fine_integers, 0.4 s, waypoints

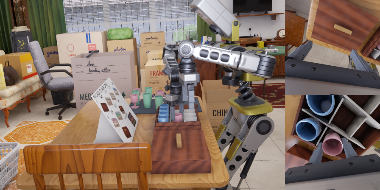R 362 138 848, 0 0 -100, -82 -58 0, 52. L 377 460 1012, 0 0 -100, -3 -100 0, 110. Base. Camera 642 1634 1354, -7 -97 -25, -99 9 -6
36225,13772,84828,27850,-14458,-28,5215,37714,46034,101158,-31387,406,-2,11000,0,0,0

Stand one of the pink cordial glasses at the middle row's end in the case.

36246,13822,84220,27858,-14466,-21,7615,37708,46031,101162,-31387,406,-4,11000,-18,0,0
